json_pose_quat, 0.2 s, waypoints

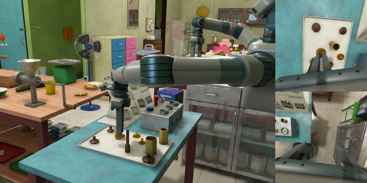R 505 -352 321, 0 0 -100, 0 -100 0, 128. L 587 411 78, 0 1 -100, 33 -94 -1, 10. Base. Camera -25 1260 550, 50 -82 -26, -85 -53 2
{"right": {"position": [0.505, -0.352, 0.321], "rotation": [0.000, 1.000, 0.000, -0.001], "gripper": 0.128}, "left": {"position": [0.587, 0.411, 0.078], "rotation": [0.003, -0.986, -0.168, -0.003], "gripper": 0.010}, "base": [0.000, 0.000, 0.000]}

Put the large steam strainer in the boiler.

{"right": {"position": [0.505, -0.352, 0.320], "rotation": [0.000, 1.000, 0.000, 0.000]}, "left": {"position": [0.548, 0.360, 0.101], "rotation": [0.002, -0.986, -0.164, 0.000], "gripper": 0.007}}
